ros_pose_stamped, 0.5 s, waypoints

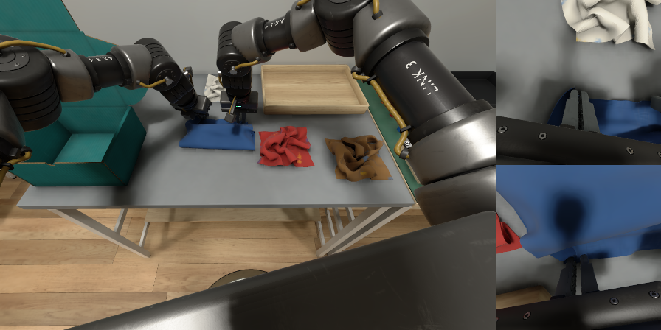R 651 -125 16, 24 -7 -97, 29 96 0, 9. L 701 4 17, 40 -23 -89, -50 -86 0, 3. Base. Head -14 55. Camera 119 -17 513, 56 -14 -82, -24 -97 0
right_pose: {position: {x: 0.6507, y: -0.1249, z: 0.0157}, orientation: {x: 0.145, y: 0.982, z: -0.019, w: 0.124}}
right_gripper: {position: 0.0086}
left_pose: {position: {x: 0.7013, y: 0.0040, z: 0.0168}, orientation: {x: 0.938, y: -0.254, z: 0.228, w: 0.063}}
left_gripper: {position: 0.0030}
base: {forward: 0.0000, left: 0.0000, turn_left: 0.000}
head: {pan: -0.243, tilt: 0.961}

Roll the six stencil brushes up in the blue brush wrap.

right_pose: {position: {x: 0.6508, y: -0.1246, z: 0.0135}, orientation: {x: 0.146, y: 0.982, z: -0.018, w: 0.121}}
right_gripper: {position: 0.0000}
left_pose: {position: {x: 0.7018, y: 0.0039, z: 0.0155}, orientation: {x: 0.940, y: -0.250, z: 0.223, w: 0.060}}
left_gripper: {position: 0.0040}
